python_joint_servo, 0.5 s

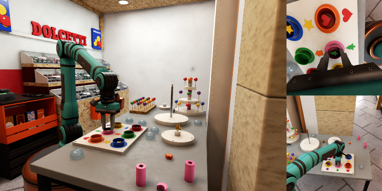R joints 7 -4 118 0 65 -118, 584 -62 824, 0 0 -100, -93 -36 0, 35. Camera 1222 -545 1101, -64 75 -15, 76 65 1
arm.servo_j([0.119, -0.064, 2.063, 0.000, 1.142, -2.061])
arm.gripper.move(0.035)

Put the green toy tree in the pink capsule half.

arm.servo_j([0.118, -0.068, 2.054, 0.000, 1.155, -2.060])
